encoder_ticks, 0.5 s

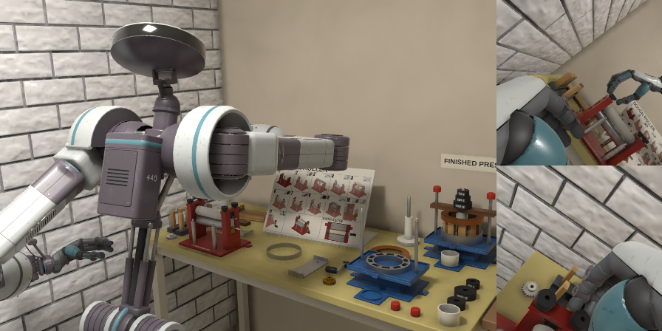R joints 99 16 -87 106 74 -57 12, 547 250 182, 0 0 -100, 18 98 0, 32, tips 22 33 153, 34 83 155, 9 88 156. L joints -47 1 44 122 140 -65 -24, 135 370 82, 46 -89 -4, -89 -46 -3, 60, tips 21 -18 153, 30 -98 155, 6 -98 155. Torso joints 514. Base. Camera -933 -863 675, 84 50 -20, 51 -86 -5
3170,2230,1058,3254,2888,1403,2185,32,22,33,153,34,83,155,9,88,156,1516,2061,2545,3433,3647,1312,1775,60,21,-18,153,30,-98,155,6,-98,155,514,0,0,2048

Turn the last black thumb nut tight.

3175,2204,1047,3257,2870,1402,2223,29,22,33,153,34,82,155,9,83,154,1515,2060,2545,3433,3647,1311,1774,60,22,-18,153,30,-98,155,6,-98,154,514,0,0,2047
